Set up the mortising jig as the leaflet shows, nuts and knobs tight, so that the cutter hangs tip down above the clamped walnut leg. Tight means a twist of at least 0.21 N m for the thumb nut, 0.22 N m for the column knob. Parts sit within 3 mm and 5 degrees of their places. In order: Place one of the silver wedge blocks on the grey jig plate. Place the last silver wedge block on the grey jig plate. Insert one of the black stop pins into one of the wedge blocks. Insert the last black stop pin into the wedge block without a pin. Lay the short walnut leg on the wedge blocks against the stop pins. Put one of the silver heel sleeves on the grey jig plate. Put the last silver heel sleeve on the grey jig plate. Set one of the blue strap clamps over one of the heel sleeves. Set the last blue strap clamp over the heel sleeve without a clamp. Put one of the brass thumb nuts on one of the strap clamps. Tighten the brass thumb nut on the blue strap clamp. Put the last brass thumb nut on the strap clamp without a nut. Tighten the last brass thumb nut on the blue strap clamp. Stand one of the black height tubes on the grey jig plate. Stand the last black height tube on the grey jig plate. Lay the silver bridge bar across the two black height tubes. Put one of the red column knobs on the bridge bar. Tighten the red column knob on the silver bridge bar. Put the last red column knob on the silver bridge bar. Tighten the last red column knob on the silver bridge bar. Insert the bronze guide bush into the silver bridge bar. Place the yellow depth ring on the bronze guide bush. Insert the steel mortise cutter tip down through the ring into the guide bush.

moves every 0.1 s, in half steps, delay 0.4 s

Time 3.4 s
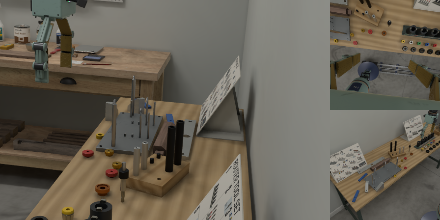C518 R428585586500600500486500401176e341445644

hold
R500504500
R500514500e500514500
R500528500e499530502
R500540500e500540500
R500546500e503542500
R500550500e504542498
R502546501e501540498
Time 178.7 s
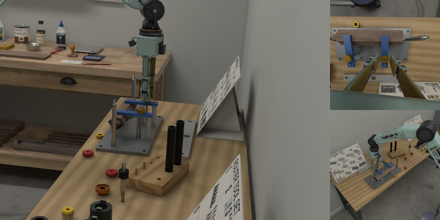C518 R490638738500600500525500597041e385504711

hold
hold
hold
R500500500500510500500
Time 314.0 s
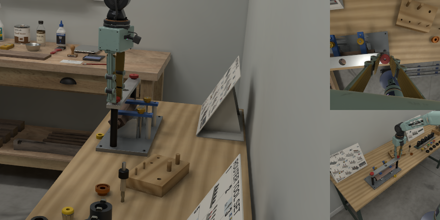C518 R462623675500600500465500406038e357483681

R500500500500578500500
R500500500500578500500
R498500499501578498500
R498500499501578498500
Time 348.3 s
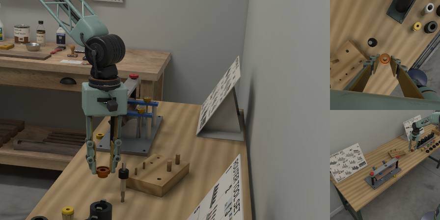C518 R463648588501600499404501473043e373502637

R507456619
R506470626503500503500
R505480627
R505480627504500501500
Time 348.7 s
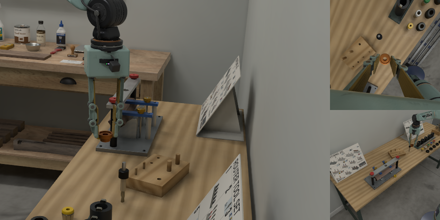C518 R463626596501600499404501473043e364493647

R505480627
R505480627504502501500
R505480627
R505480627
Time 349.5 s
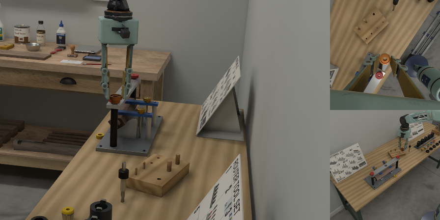C518 R465612653500600498403499474043e357484673

R505480627506502500500
R505482627
R505488622
R505500609
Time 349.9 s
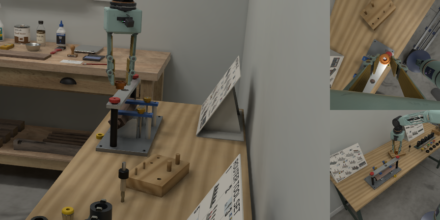C518 R466607681500600498403499474043e355482685

R504526582503500500500
R503552555
R502558528
R501550508
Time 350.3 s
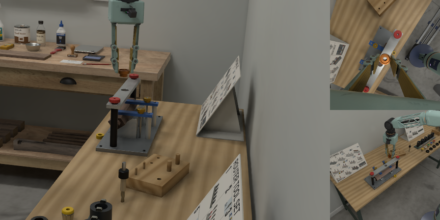C518 R467603708500600498403500476043e355483695

R500532500
R500518500
hold
hold
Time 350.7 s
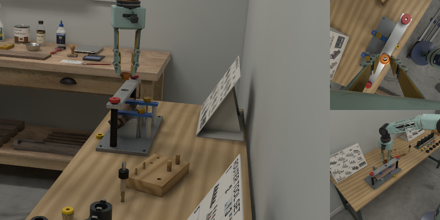C518 R468612721500600498403499476043e360485701

hold
hold
R500508500
R500516500
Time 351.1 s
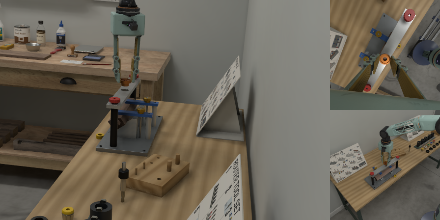C518 R468617721500600499403500476043e361486701

R500520500
R498518499
R500516500
R500512500
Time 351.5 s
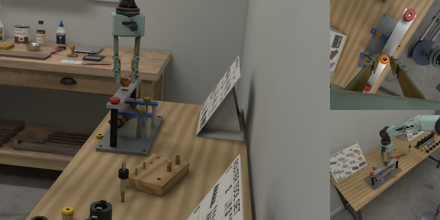C518 R468618721500600499403500476043e361486701

hold
hold
hold
R500504500
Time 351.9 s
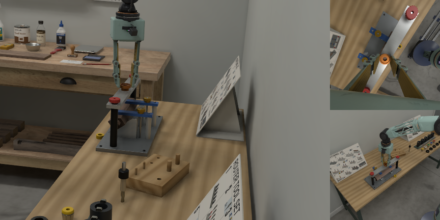C518 R468622721500600499403500476043e362487701

R500510500
R500512500
R500508500
R500504500
hold
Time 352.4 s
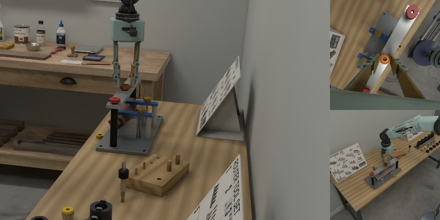C518 R468623721500600499403500476043e363487701

hold
R500502500500500500514
R500502500500500500513
hold
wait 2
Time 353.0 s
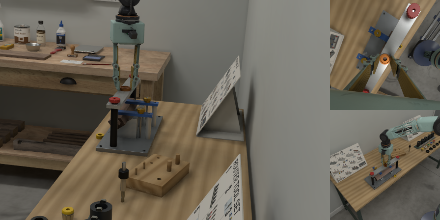C518 R468625721500600499403500476043e364488701

R500500500
R500494500
R500482500
R497472497500496500500
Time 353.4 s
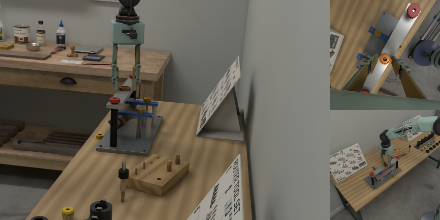C518 R468625721500600499403500476056e364488701

R492470494500486500500
R483476486500472500494
R471484478502456501500
R464492472502444501500
R459494468499436502500
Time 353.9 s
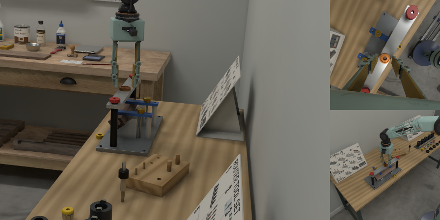C518 R467622721500600499403500474056e362487701

R455494467499432502500
R456496465499432502500
R459504465499434502500
R458514470499436502500
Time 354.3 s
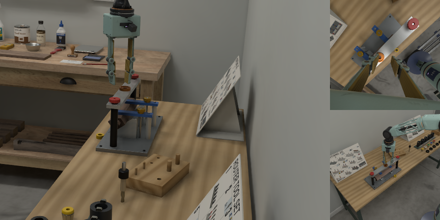C518 R462618716501600500416501445050e356483698

R462528471499444502500
R468544476497454503500
R482568485497470503500
R492590494499486502500
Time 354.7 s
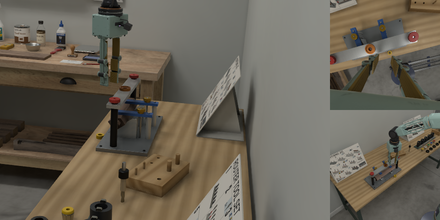C518 R452617709501600500455501411050e347479694

R497606497
R500610500500500500500
R500600500
R500584500
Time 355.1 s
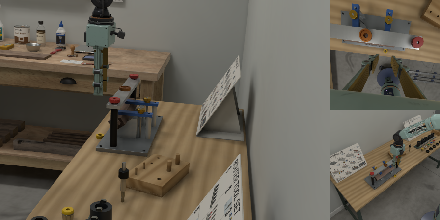C518 R445627704500600500489500401050e347479693

R497558500
R500536500500500497500
R500518500
hold
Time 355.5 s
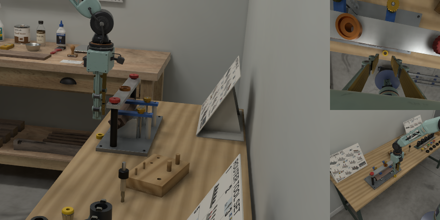C518 R445651703499600500491500400050e360485694

R500500500
hold
hold
R500508500
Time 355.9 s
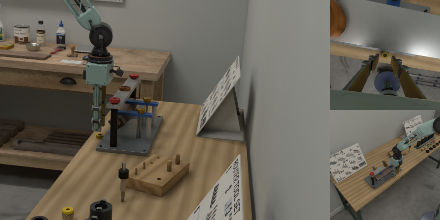C518 R445661703500600500491500400050e366489695

R500518500
R502530501
R500534500
R500528500
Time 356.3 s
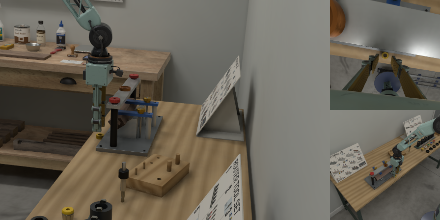C518 R445661703500600500491500400050e366489695

R500516500
R497506500
hold
R500500500
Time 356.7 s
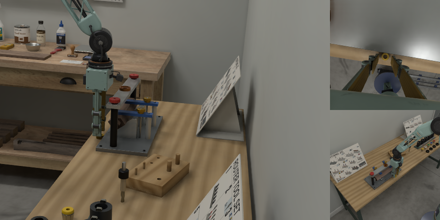C518 R445665704500600500491500400050e370491695

R503500500500500500460
R500500500500500500460
R500500500500500500460
R500500500500500500460
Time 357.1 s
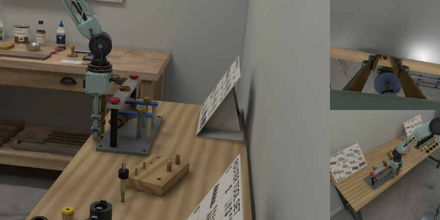C518 R445669703500600500491500400050e371492695

R500500500500500500468
hold
hold
hold
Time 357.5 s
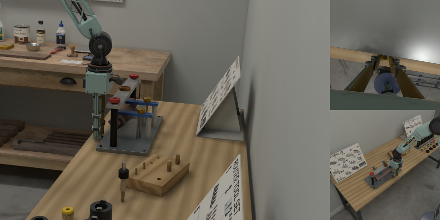C518 R445669703500600500491500400031e372492695

R500488500
R500470500
R500444500
R500420500
R500396500
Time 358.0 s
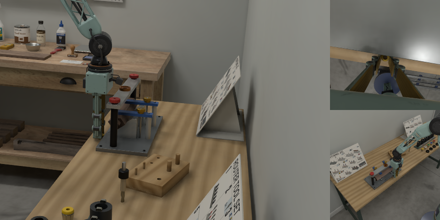C518 R445669703500600500491500400031e372492695

R502382501
R509378508
R521380518
R543394536499502504500
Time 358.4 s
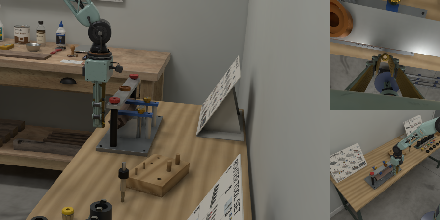C518 R445654703501600500491500400031e363487694

R560412550
R567434557500502503500
R563452556501504498500
R555468546
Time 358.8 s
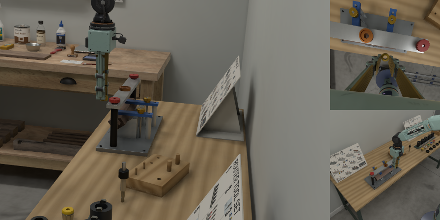C518 R448627706501600500491500400031e349480693

R540482534
R524508518
R511528509
R505528504
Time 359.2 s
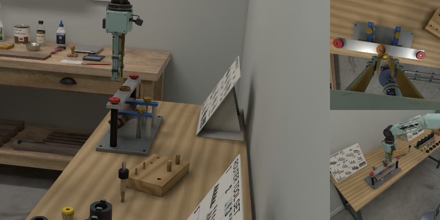C518 R460614717499600499488499401031e354482698

R500516500
R498506499
R500502500
hold
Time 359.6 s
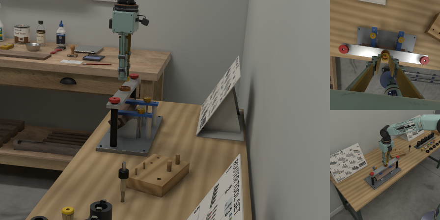C518 R466614722500600500488500401031e359485701

hold
R500508500
R500518500
R500522500
R500520500500502500500
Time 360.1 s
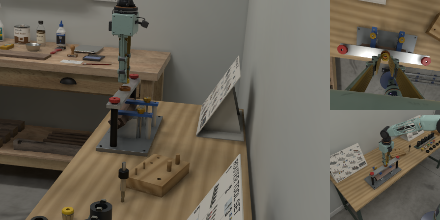C518 R466617722501600500488500401031e359485701

R500514500
R500512500
hold
hold
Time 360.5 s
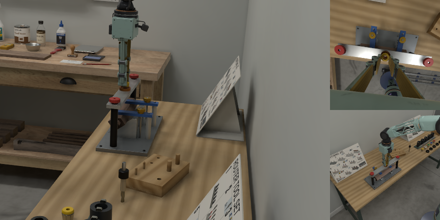C518 R466620722500600500488500401031e361486701

R500502500502500501515
R500502500502500501513
hold
hold
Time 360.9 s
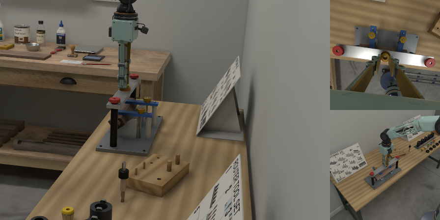C518 R466622722500600500487500401031e361486701

R501498498
R500488500
R500476497
R500460487
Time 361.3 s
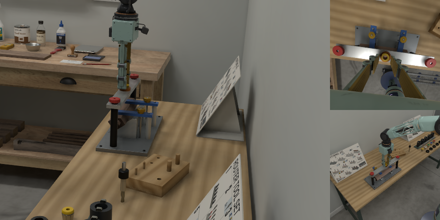C518 R466622722500600501487501401046e362487701

R502450473500500500506
R504464446
R509490418
R512506393499498502500
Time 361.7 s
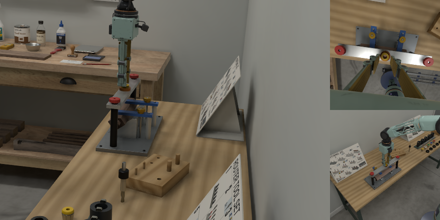C518 R466619721500600501487501401044e361486701

R510506383
R509508377
R511510376
R511508378
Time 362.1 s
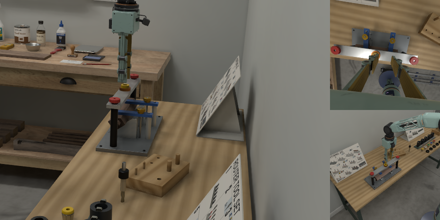C518 R467613707500600501488501401050e358484695

R511508378
R509508377
R511510376
R511510378
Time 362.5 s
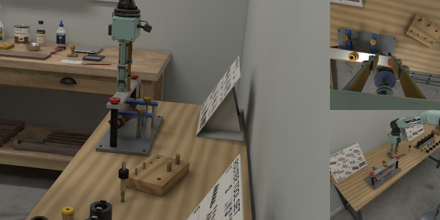C518 R470614680500600502488502401050e360485684

R512510377
R512508377496498499500
R512508377
R511510378
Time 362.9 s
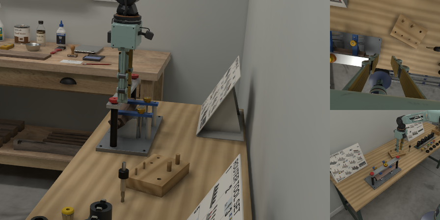C518 R472616653499600502488502401050e364488672

R509510377
R511510376
R512510377
R512508380
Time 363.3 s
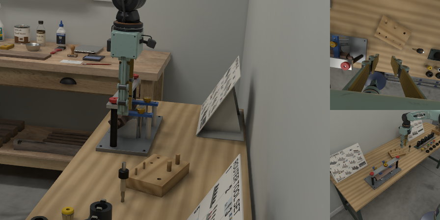C518 R474618626499600502489502401050e369492660

R511510384
R510518398
R509530421
R506544453
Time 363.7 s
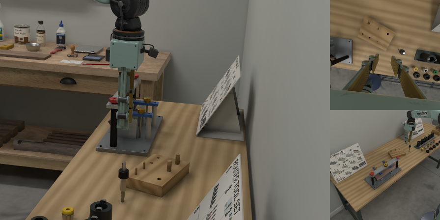C518 R477619599499600502489502401050e374499646

R504552477
R500544494
R502528501496498499500
R500512503
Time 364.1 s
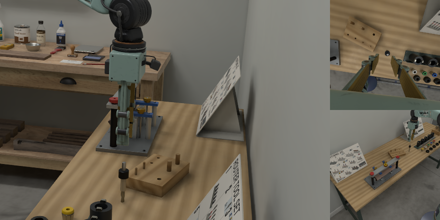C518 R479624579499600502489502401050e379507633

R502504501
hold
hold
R500512500
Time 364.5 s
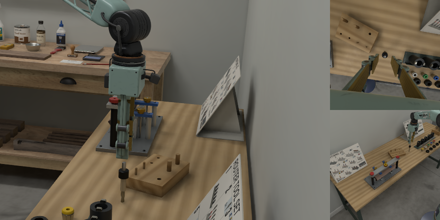C518 R479632578499600501490501401050e381510631

R500524500
R500542500
R500552500
R500556500
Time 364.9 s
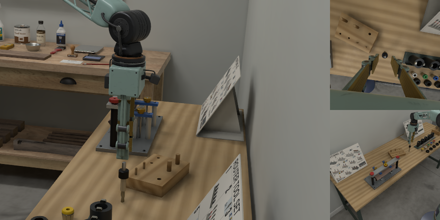C518 R479633578500600500490500401050e381510632

R500550500
R500534500
R500520500
R500508500
